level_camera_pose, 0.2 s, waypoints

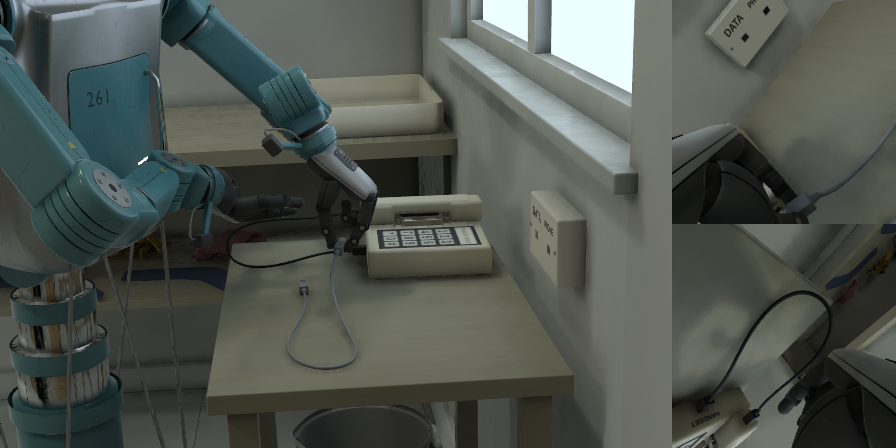R -85 412 1563, 97 10 20, -23 42 88, 28, tips 15 17 124, 15 76 125, 6 44 74. L -10 445 1478, -17 98 6, -97 -18 16, 2, tips 15 -33 124, 16 -55 125, 6 -44 66. Base. Camera 511, -1 27 96, 100 4 0
R479603641597510520477542588028t500500500i500500500m500500500 L498611620483598506403482516002t500500500i500500500m500500500 B500500500

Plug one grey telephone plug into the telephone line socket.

R479601639597511520477544587028 L498607624473593524408468524000t501488496i502512495m500500498
